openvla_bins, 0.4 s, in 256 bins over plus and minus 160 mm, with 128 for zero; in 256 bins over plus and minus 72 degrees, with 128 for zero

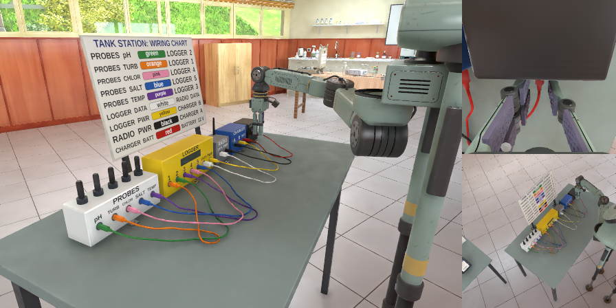R 129 -109 1411, 0 94 33, 46 -30 84, 25. Base. Camera 436, 0 -94 -34

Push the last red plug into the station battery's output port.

163 84 93 128 128 128 137 128 128 128
